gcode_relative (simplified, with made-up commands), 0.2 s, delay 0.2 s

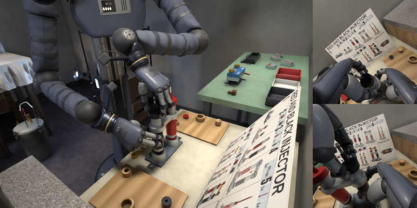R 462 -41 105, -3 82 -57, 100 4 0, 31, tips 15 23 124, 24 69 125, 7 69 125, -10 43 56, -22 42 51. L 459 -36 196, 0 -1 -100, -91 -42 0, 47, tips 15 -16 124, 24 -78 126, 7 -77 126, -10 -40 66, -21 -39 60. Base. Camera 883 -253 475, -78 41 -47, 49 87 -6

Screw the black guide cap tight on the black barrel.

T1 G91 G1 X0.0 Y0.0 Z0.0 A0.0 B0.0 C0.0 S15.4
T2 G91 G1 X0.0 Y0.0 Z0.0 A0.0 B0.0 C0.0 S39.1
T2 M100 (thumb) 0.0 -5.2 0.0
T2 M100 (index) 0.7 5.7 0.0
T2 M100 (middle) 0.0 5.9 0.0
